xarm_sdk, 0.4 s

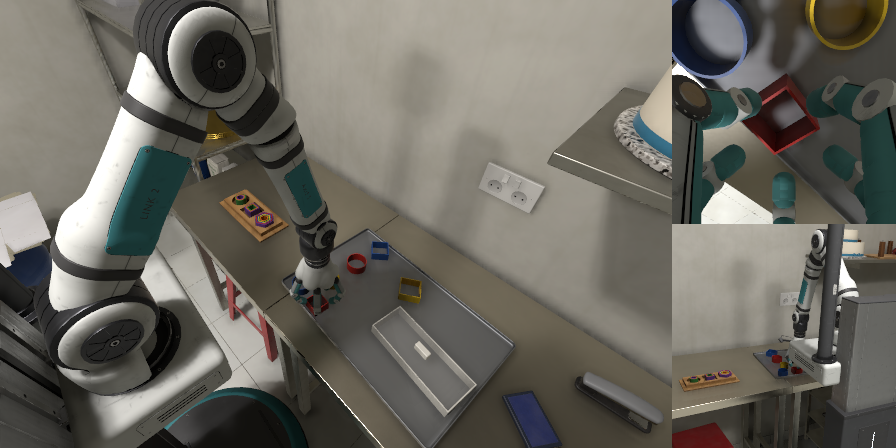R 440 14 860, 0 0 -100, -6 -100 0, 59, tips 0 -38 147, 35 -11 147, 22 30 146, -22 30 146, -36 -11 147. Base. Camera 140 -377 1595, 49 54 -69, 76 -65 3
arm.set_servo_cartesian([440.1, 13.5, 860.1, 179.9, 0.1, -3.7])
arm.set_gripper_position(318)
arm.move_thumb(0.0, -37.7, 146.6)
arm.move_index(35.5, -11.4, 146.6)
arm.move_middle(22.1, 30.5, 146.2)
arm.move_ring(-21.9, 30.2, 146.4)
arm.move_little(-35.7, -11.4, 146.5)
base.move(0.0, 0.0, 0.0)

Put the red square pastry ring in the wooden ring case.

arm.set_servo_cartesian([439.2, 13.6, 854.3, 179.8, 0.0, -3.7])
arm.move_thumb(0.0, -37.8, 146.6)
arm.move_index(36.0, -11.3, 146.4)
arm.move_middle(22.3, 30.7, 146.3)
arm.move_ring(-22.1, 30.7, 146.1)
arm.move_little(-35.8, -11.2, 146.2)
